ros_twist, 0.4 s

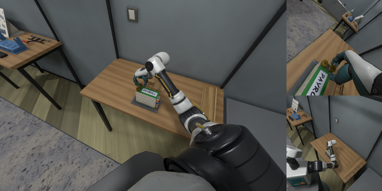R 511 -346 136, -1 -2 -100, 84 54 -2, 26, tips 15 27 124, 24 68 125, 6 68 125, -10 39 62, -22 39 56. Base. Head -34 49. Camera 75 -60 661, 52 -36 -77, -56 -83 1

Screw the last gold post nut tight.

twist: {linear: {x: 0.004, y: 0.003, z: 0.000}, angular: {x: 0.00, y: 0.00, z: 1.28}}
gripper: {position: 0.005}
thumb: {thumb_x: 0.000, thumb_y: 0.015, thumb_z: -0.003}
index: {index_x: -0.001, index_y: -0.007, index_z: 0.000}
middle: {middle_x: 0.000, middle_y: -0.008, middle_z: -0.003}
ring: {ring_x: 0.000, ring_y: 0.001, ring_z: 0.003}
little: {little_x: 0.002, little_y: 0.000, little_z: 0.000}
cmd_vel: {linear: {x: 0.000, y: 0.000}, angular: {z: 0.000}}
head: {pan: 0.00, tilt: 0.00}
